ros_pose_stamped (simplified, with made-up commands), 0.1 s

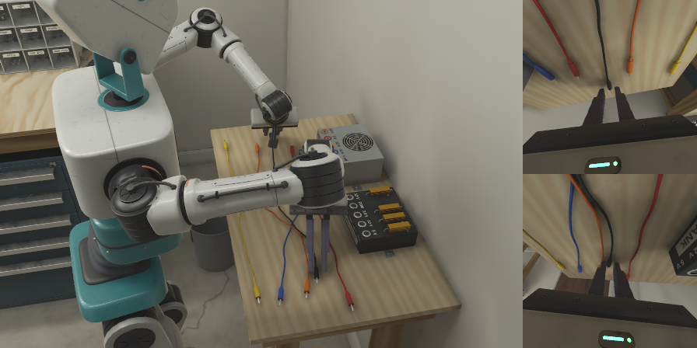R 400 -259 24, -23 -60 -77, 93 -37 0, 17. L 491 258 34, 18 62 -77, -96 29 0, 24. Base. Camera 20 -934 954, 26 71 -65, 94 -35 -1
right_pose: {position: {x: 0.4003, y: -0.2587, z: 0.0244}, orientation: {x: 0.777, y: 0.529, z: -0.282, w: 0.192}}
right_gripper: {position: 0.0173}
left_pose: {position: {x: 0.4909, y: 0.2579, z: 0.0337}, orientation: {x: -0.561, y: 0.754, z: 0.205, w: 0.274}}
left_gripper: {position: 0.0239}
base: {forward: 0.0000, left: 0.0000, turn_left: 0.000}

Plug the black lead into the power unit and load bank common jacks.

right_pose: {position: {x: 0.4028, y: -0.2596, z: 0.0226}, orientation: {x: 0.777, y: 0.530, z: -0.281, w: 0.192}}
left_pose: {position: {x: 0.4910, y: 0.2580, z: 0.0250}, orientation: {x: -0.562, y: 0.754, z: 0.204, w: 0.274}}
